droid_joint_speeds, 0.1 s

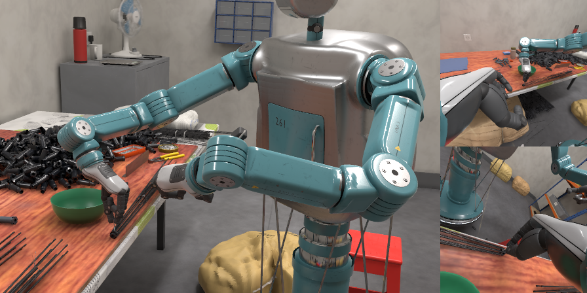R joints 70 24 -54 55 92 -90 -92, 559 -172 51, 0 0 -100, -39 92 0, 0, tips 14 39 124, 17 51 125, 6 43 68. L joints 66 33 -44 79 105 -76 -6, 531 102 193, -52 -48 -71, -65 76 -3, 24, tips 16 -20 107, 16 -75 108, 6 -43 74. Torso joints 209. Camera 1037 902 553, -57 -78 -26, -81 58 4

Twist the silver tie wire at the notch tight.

[-0.07, 0.08, 0.04, 0.17, -0.01, 0.11, 0.22, 0.84, 0.005, -0.060, -0.002, -0.004, 0.057, -0.001, 0.000, 0.000, 0.000, 0.00, 0.00, 0.00, 0.00, 0.00, 0.00, 0.00, 0.74, 0.000, 0.000, 0.000, 0.000, 0.000, 0.000, 0.000, 0.000, 0.000, 0.000]
